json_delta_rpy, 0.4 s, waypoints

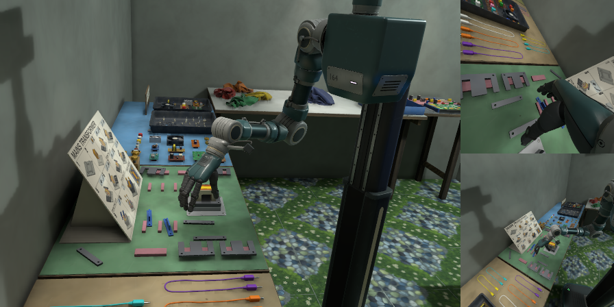R 441 -128 97, 0 0 -100, 93 36 0, 96, tips 15 -10 123, 21 104 125, 4 104 125, -13 104 121, -27 99 105. Base. Camera 897 803 644, -47 -81 -35, -88 48 7

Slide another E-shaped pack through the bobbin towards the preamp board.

{"arm": {"position": {"x": 49.1, "y": 80.9, "z": -34.1}, "rotation": {"roll": -0.5, "pitch": -0.3, "yaw": -29.9}, "thumb": {"thumb_x": -0.1, "thumb_y": -0.2, "thumb_z": 1.0}, "index": {"index_x": 0.0, "index_y": 0.1, "index_z": 0.3}, "middle": {"middle_x": 0.0, "middle_y": 0.3, "middle_z": 0.0}, "little": {"little_x": -0.7, "little_y": 3.2, "little_z": -2.1}}, "base": {"forward": 0.0, "left": -0.1, "turn_left": 0.0}}
